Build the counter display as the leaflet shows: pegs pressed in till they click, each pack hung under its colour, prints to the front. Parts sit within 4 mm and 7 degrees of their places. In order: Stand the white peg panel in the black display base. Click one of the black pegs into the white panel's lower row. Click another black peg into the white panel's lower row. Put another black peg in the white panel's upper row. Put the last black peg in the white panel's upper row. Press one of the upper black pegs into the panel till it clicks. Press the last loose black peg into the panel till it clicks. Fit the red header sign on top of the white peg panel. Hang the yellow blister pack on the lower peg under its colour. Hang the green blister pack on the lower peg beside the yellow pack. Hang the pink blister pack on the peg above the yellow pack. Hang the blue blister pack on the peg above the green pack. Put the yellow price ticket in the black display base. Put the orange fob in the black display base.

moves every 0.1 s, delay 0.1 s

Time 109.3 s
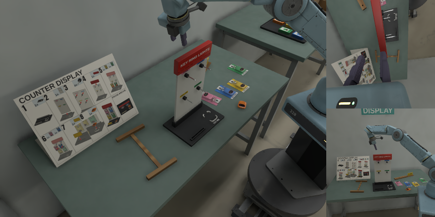C544 R519615448521595523575499434042e589572441

R513528547500491498503
R513529546499491498500
R514529544498490498503
R517530544498488498500
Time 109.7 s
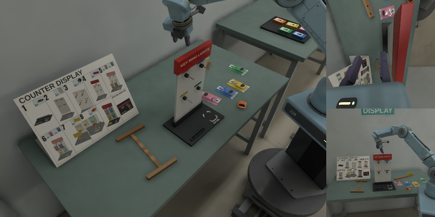C544 R524628468521595524584495446048e594568453

R520531543498487498503
R523532539497486498500
R525533536496485498504e515495529
R529533533496484498500
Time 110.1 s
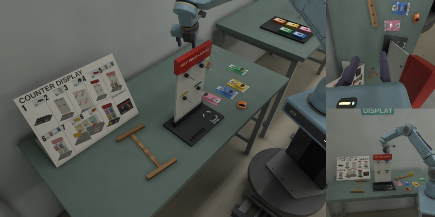C544 R533642486519595525593491465055e600565465

R533533531496483498503
R536532526495483499500
R538532523495483499503
R541533520494482498500
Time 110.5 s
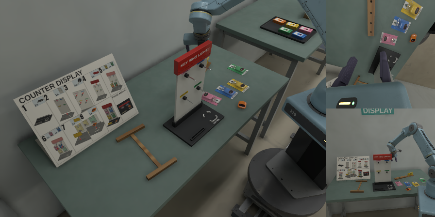C544 R548657498515596523599487491061e608562475

R542531516494481499500
R544530515494481499500
R544529513494482500500e522499524
R545530512494482500500e522501525
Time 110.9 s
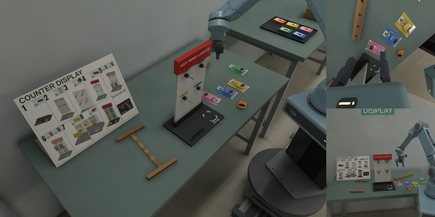C544 R567670505511598518597485520061e617561485

R546529511494482500500e521502524
R547529511494482500500
R547529512494483500500
R545528512494483501500
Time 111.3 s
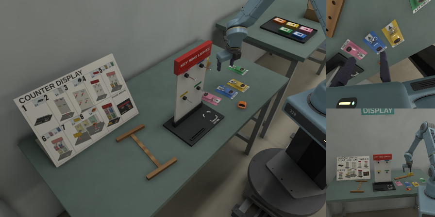C544 R587683511507599512588488547061e625563495

R544530513493483502500
R540531514493483502500
R534531513493484503500
R522529508495488503500
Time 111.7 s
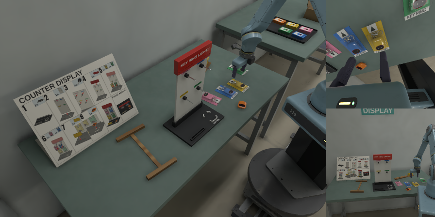C544 R604696517502600503573497568061e635570509

R509524503497494502500
R501514500
hold
R500500500500500500500
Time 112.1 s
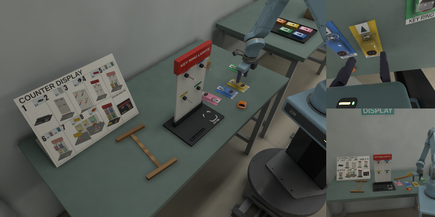C544 R607703518500600500569500572061e634575513

hold
R499502501
R497510503500499500500
R495520504500499500496
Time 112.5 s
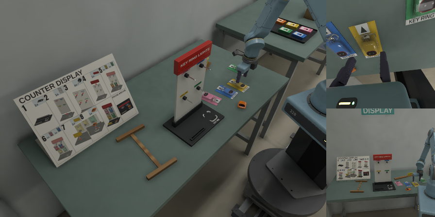C544 R606705518500600500568500573061e633577514

R496524503
R498521500500500501497
R499513498
R498504499501500500493
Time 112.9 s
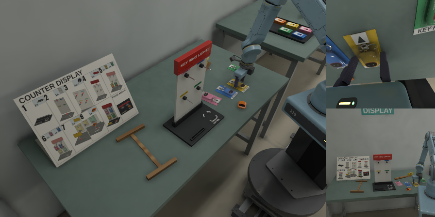C544 R605713519499600500568501573054e626583515

R499500499
hold
hold
R500500500500500500496
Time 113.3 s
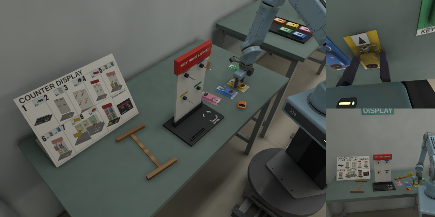C544 R604713518499600501568500573050e624583514

hold
hold
R500491500
R500482500
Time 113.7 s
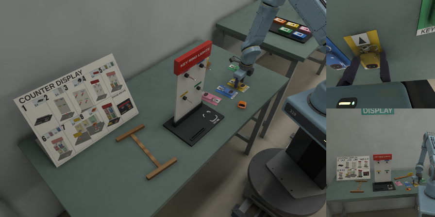C544 R604712518500600501568500573049e625582514

R497475498504501498500
R493473496509503496500
R484470489512503495500e470472455
R478469484512503495500e471474451
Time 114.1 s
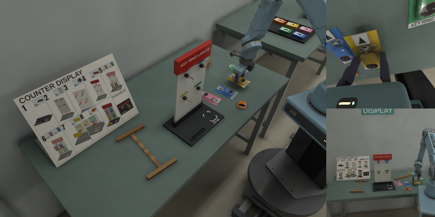C544 R601700516504599511570489570049e620571501

R473470479513502496500e471477448
R470473475513500498500
R469476472513498501500
R470480470513497502500
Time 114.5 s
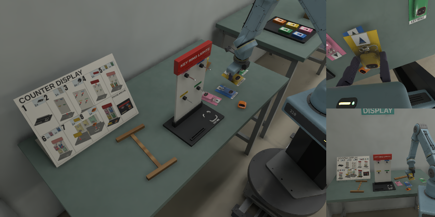C544 R589689505506595530570475566049e610563479

R470485468513497504500
R470488466513496506500e483496454
R472493462513495508500e484501459
R472497459513495510500e483505461
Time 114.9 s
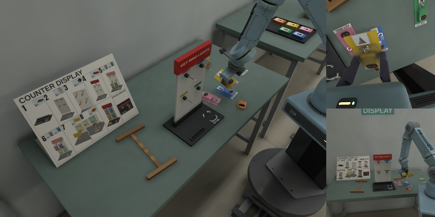C544 R577683490495588548569468565049e602561458

R473502457513494512500e480511463
R473505455513494513500
R474507455512494515500
R475508455512494515500
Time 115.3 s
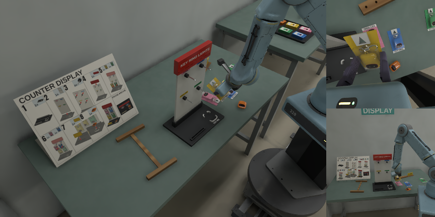C544 R565685470475575562570470565049e593567442

R476508457511495516500
R476508459510495516500
R477508462510495516500
R478507465510495516500
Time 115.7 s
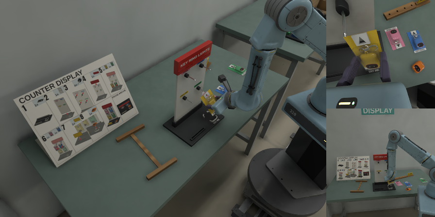C544 R556689452454556569571477566049e586579421

R480505470510495517500
R480504474510496517500
R482503478509496517500
R483502483509496517500e497532468
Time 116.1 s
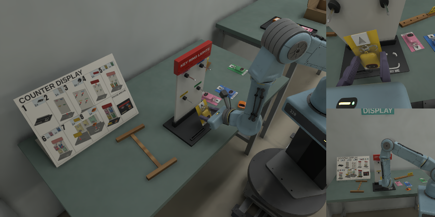C544 R547690440438533572572487568049e583592403

R485501488510496517500
R487500492510496517500
R489498495509496517500
R490497499509497516500
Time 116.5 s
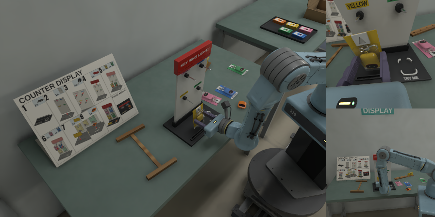C544 R542690436429505571571496571049e584607391

R489498505507498512500
R489499509505499507500
R494499507502500503500
hold
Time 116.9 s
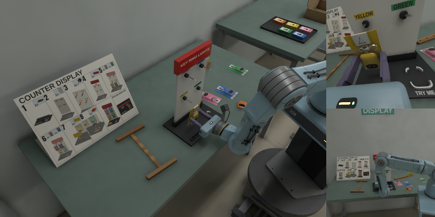C544 R538690439429491569570500572049e583614388

R500500500
hold
R500499500
R499493501500498501500
R498488502500497501500
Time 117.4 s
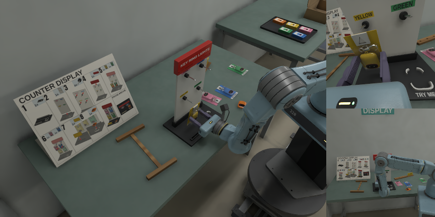C544 R537689439428491569569500572049e583614388

R497489503
R496493505500499500500
R494497507
R493499508e495499510
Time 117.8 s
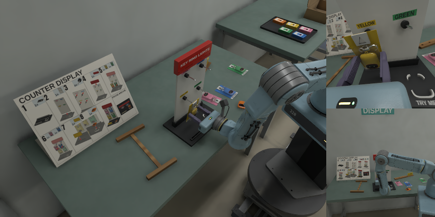C544 R536685441426491567567500574049e583611389

R491500509
R490501510
R491501508
R494501505
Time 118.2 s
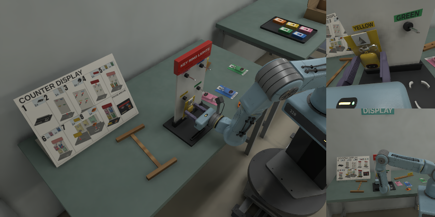C544 R532686444426491567567500574049e581611393

R497502503
R499503502
hold
hold
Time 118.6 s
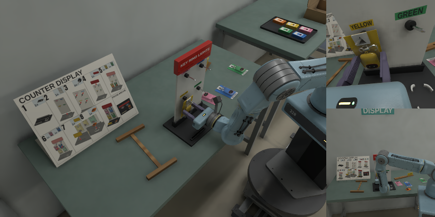C544 R531686445426491567567500574049e580612394

hold
R501500501500500500510
R502500503500500500509
hold
hold
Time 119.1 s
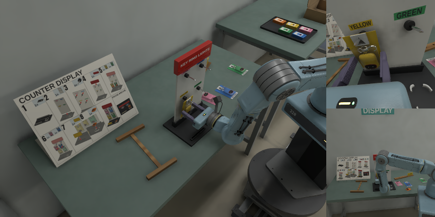C544 R531686446426491567567500574058e580612394

hold
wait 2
R506500494
R513500487
R516501485498500497500
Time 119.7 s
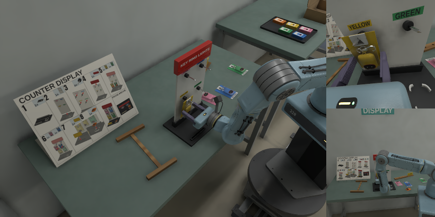C544 R533686444426491567567500574058e582612392

R514502487496499493500
R511502493494499489500
R509502498492499485500
R509502502491500484500
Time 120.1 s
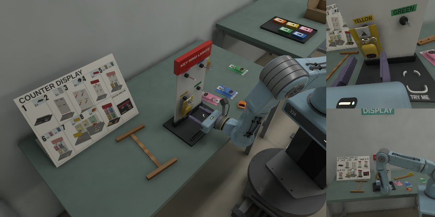C544 R539687440425505566566497575058e583603394

R511502504491500483500e501466530
R512502507490500483500
R514500511490500483500
R517499514490500483500
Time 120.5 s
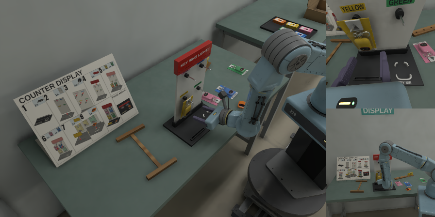C544 R543688442430532563564490576058e584588407

R519500517490500484500
R521500522490501483500
R522500525490501483503
R523500531489500484500
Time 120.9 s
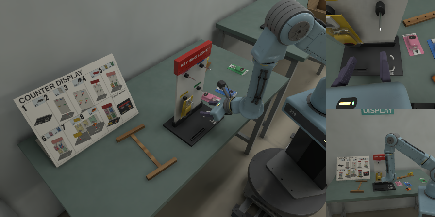C544 R552688451441557557561485578058e588575424

R521501534489500484500
R518502536489500484500
R515503537488499485500
R512504538487498486500
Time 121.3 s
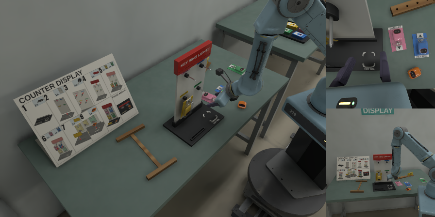C544 R560688466457578546556483581061e594567444

R510505537487498486500
R510505537487497486500
R509505537487496486500
R509506536486496486500
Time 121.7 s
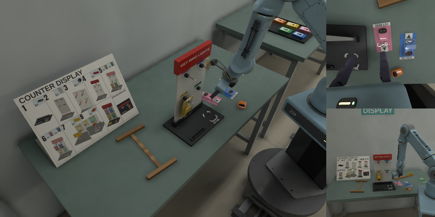C544 R564690482473592529550487586061e598565458

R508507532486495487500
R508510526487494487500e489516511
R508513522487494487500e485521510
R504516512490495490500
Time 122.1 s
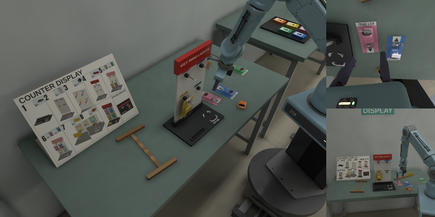C544 R567694496492599509541495591061e594571465

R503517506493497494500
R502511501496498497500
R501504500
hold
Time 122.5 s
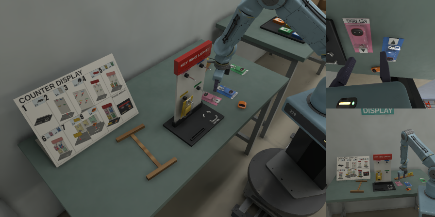C544 R568699499500600499536501593061e591576468

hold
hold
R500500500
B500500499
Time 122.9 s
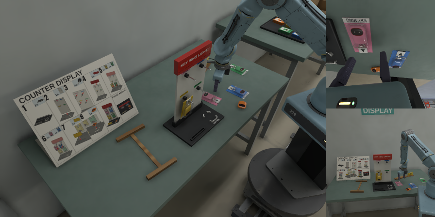C544 R568699498500600500536501593061e591576468

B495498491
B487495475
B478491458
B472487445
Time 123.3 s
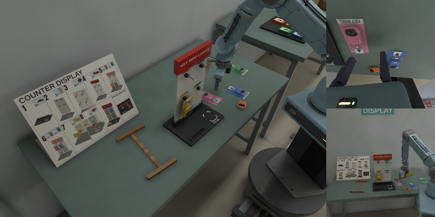C544 R574699507500600500541500591061e597576478

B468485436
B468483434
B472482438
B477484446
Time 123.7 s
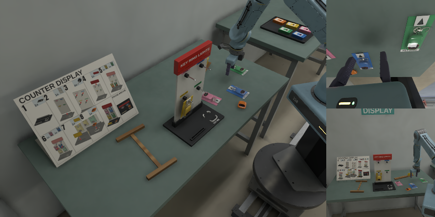C544 R598699538500600500557501582061e615576506

B482488458
B490493476
hold
hold
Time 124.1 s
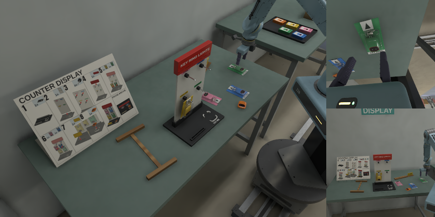C544 R613699554499600500566501575061e624576517

hold
hold
hold
R500508503
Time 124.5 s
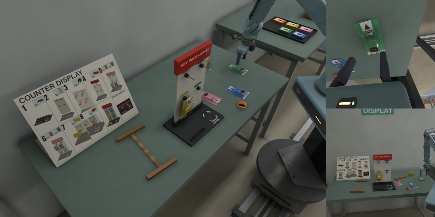C544 R612699553500600500566501576061e623576517

R499517507
R499525507
R499528503500499500496
R499524501
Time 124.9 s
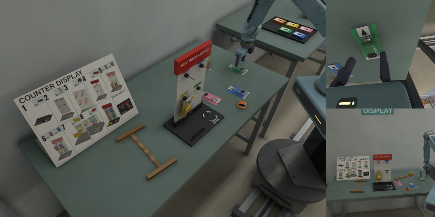C544 R612707555500600500566500576061e621584522

R499517499501500500493
R498508498
R498503498500500500494
hold
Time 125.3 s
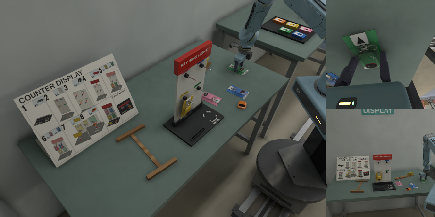C544 R611714555500600500565500576052e620588523

R499500499500500500495
hold
hold
hold
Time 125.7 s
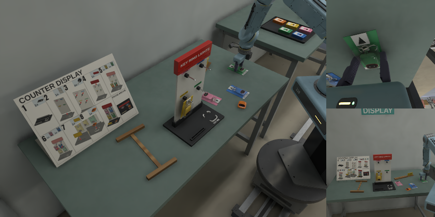C544 R611714555500600500565500576049e620588523

R500491500
R500482499
R496476495506503501500
R491475490512506502500
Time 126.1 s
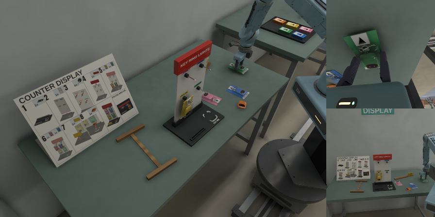C544 R611709554499600501566499575049e620582519

R483476480515505504500
R477478470516504505500
R473482463517503507500
R470485459517501508500e496485472
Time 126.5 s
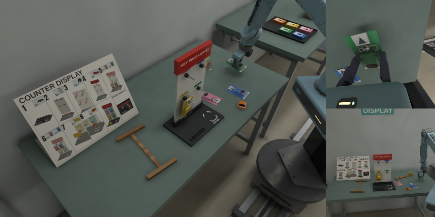C544 R603698544493597524572488569049e619572505

R470487459517500509500e491491470
R469490457517499510500e486497468
R470491456517499511500e482502464
R471492455516498511500e478506458
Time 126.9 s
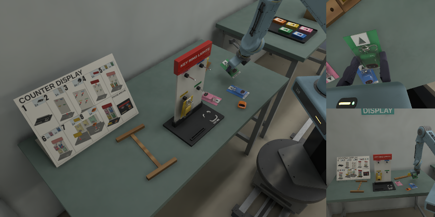C544 R590693525480586547574482565049e614570491

R472494454516497511500
R473495454516497512500
R474496454515497512500
R475497452515497512500
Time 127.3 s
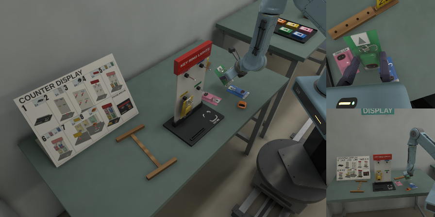C544 R579691505464568563575481563049e604575469

R477498452514497513500
R478498452514496513500
R479498452514496514500
R480500451513496514500
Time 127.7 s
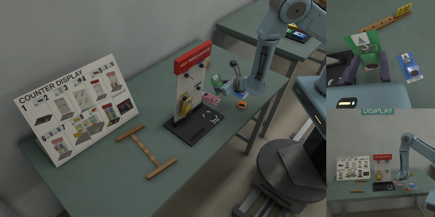C544 R569690483449546573575483563049e599586443

R482500453512495514500
R483500454512495515500
R484500458511495515500e505532454
R485501464509494516500
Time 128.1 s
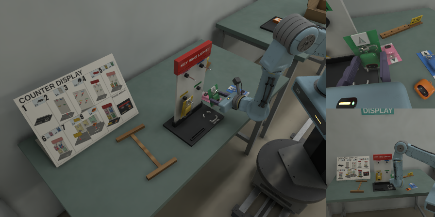C544 R562690462437520575575488566049e601600420

R486500474508494516500
R487499483508494516500
R486499497505496512500
R487500506503497507500
